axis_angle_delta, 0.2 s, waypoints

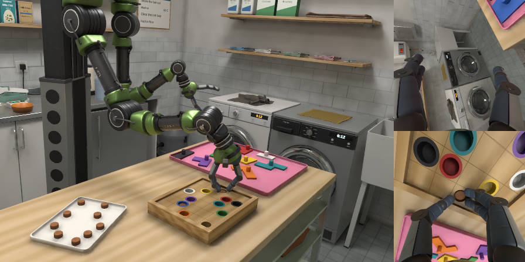R 658 -420 51, 0 0 -100, -100 -7 0, 18, tips 0 -18 145, 12 17 146, -12 17 147. L 519 271 194, 88 16 -44, -44 -8 -90, 126, tips 0 75 145, 12 -74 147, -12 -74 147. Base. Camera 685 -1443 548, -12 95 -29, 99 15 7

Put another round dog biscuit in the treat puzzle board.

right position: 0.0 0.0 0.9; rotation: 0.45 -0.08 0.89 0.1; gripper: 3.7; thumb: 0.0 -1.1 0.0; index: 0.0 1.1 0.0; middle: 0.0 1.2 0.0
left position: 0.0 0.0 0.0
base: 0.0 0.0 0.0
